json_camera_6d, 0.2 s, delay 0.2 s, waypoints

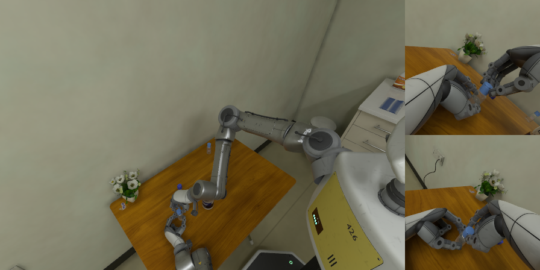R -107 362 987, -3 76 65, -93 -26 26, 11, tips 17 40 133, 26 71 136, 6 63 134, -11 62 131. L -114 406 1015, 26 -45 86, 96 18 -20, 21, tips 15 -30 135, 26 -67 137, 6 -66 137, -12 -47 60. Camera 1017, 0 -74 -67
{"right": {"position": [-0.107, 0.362, 0.987], "rotation": [-0.371, 0.595, -0.713, -0.928, -0.262, 0.264], "gripper": 0.011, "thumb": [0.017, 0.040, 0.133], "index": [0.026, 0.071, 0.136], "middle": [0.006, 0.063, 0.134], "ring": [-0.011, 0.062, 0.131]}, "left": {"position": [-0.114, 0.406, 1.015], "rotation": [0.068, -0.876, -0.477, 0.962, 0.184, -0.201], "gripper": 0.021, "thumb": [0.015, -0.030, 0.135], "index": [0.026, -0.067, 0.137], "middle": [0.006, -0.066, 0.137], "ring": [-0.012, -0.047, 0.060]}}

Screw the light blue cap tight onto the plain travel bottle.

{"right": {"position": [-0.106, 0.370, 0.992], "rotation": [-0.595, 0.520, -0.613, -0.803, -0.410, 0.432], "gripper": 0.000, "thumb": [0.020, 0.066, 0.121], "index": [0.022, 0.052, 0.129], "middle": [0.006, 0.057, 0.132], "ring": [-0.011, 0.063, 0.131]}, "left": {"position": [-0.113, 0.405, 1.017], "rotation": [0.066, -0.874, -0.481, 0.962, 0.183, -0.201], "gripper": 0.006, "thumb": [0.020, -0.067, 0.120], "index": [0.022, -0.045, 0.129], "middle": [0.005, -0.045, 0.126], "ring": [-0.011, -0.046, 0.060]}}
